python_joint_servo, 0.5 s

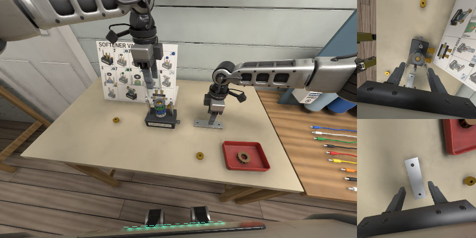R joints 90 37 -106 94 -91 74 -24, 466 -167 65, 0 0 -100, -99 16 0, 58. L joints 106 19 -98 77 -74 91 -42, 498 70 239, -1 0 -100, 99 -16 -1, 57. Torso joints 426. Base. Head -3 50. Camera 117 -4 474, 64 -3 -77, -5 -100 0
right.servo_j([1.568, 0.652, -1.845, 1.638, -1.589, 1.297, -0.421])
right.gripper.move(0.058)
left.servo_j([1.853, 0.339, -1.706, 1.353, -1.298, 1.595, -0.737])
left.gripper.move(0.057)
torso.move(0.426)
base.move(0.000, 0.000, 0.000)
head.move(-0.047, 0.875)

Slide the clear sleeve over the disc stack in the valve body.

right.servo_j([1.550, 0.644, -1.851, 1.628, -1.604, 1.281, -0.418])
left.servo_j([1.768, 0.309, -1.742, 1.343, -1.363, 1.505, -0.725])
left.gripper.move(0.047)
